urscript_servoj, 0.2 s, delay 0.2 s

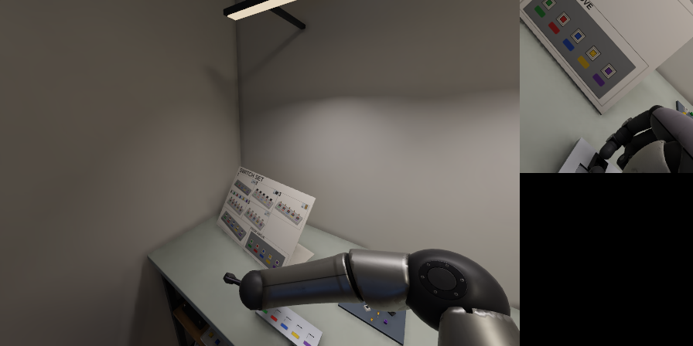R joints 122 13 52 105 -103 -70 131, 513 6 32, 8 11 -99, 81 -59 0, 5, tips 14 25 91, 15 48 92, 5 37 59, -8 34 52. Torso joints 711. Base. Camera 144 7 563, 93 7 -36, 7 -100 0
servoj([2.1219, 0.2278, 0.9107, 1.8347, -1.8034, -1.2135, 2.2870])
rq_move(241)
set_thumb([0.014, 0.025, 0.091])
set_index([0.015, 0.048, 0.092])
set_middle([0.005, 0.037, 0.059])
set_ring([-0.008, 0.034, 0.052])
set_torso([0.711])
set_base([0.000, 0.000, 0.0000])

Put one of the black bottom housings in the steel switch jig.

servoj([2.1047, 0.2103, 0.9019, 1.8290, -1.8178, -1.2046, 2.3108])
rq_move(250)
set_thumb([0.014, 0.028, 0.090])
set_index([0.015, 0.045, 0.091])
set_middle([0.005, 0.036, 0.059])
set_ring([-0.009, 0.034, 0.052])
